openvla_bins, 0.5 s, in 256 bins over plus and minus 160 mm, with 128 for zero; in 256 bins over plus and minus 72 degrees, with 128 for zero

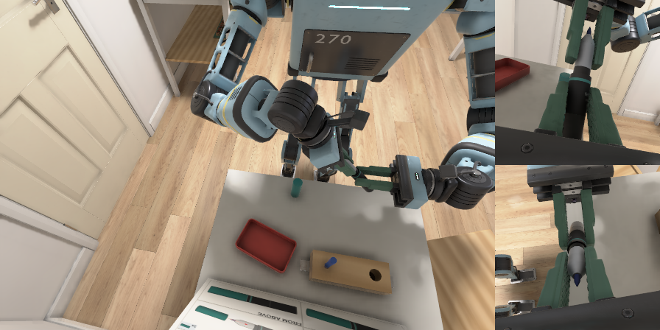R 222 3 538, 69 50 53, -12 80 -59, 17. L 261 26 561, -98 -11 19, 19 -83 52, 22. Base. Camera 614, -6 -53 -85

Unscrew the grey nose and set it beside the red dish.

127 127 128 54 76 71 0 128 128 128 128 128 128 0 128 128 128
